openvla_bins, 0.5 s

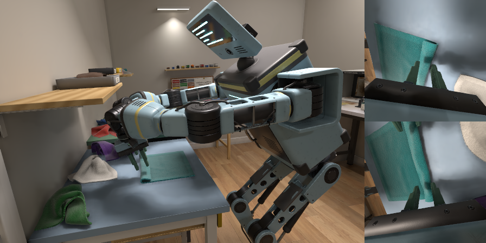R -184 128 937, 35 94 8, -93 35 -10, 29. L -154 163 800, 30 87 39, -93 36 -10, 29. Base. Camera 1162, -5 -97 -25

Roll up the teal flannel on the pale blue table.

123 148 132 125 125 140 61 124 148 132 125 125 142 61 128 128 128
